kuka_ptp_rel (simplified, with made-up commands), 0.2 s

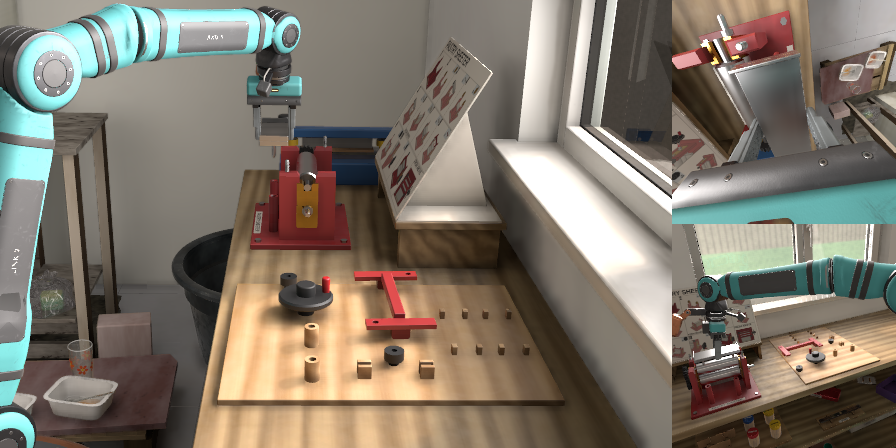R joints -72 11 83 7 78 -42, 260 714 998, -7 16 -98, -92 -40 0, 58. Base. Camera 994 -901 1459, -32 88 -35, 94 35 2

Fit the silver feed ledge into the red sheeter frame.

PTP_REL {A1 -0.16, A2 0.28, A3 2.47, A4 0.07, A5 -2.75, A6 -0.18}
GRIP(48.2)
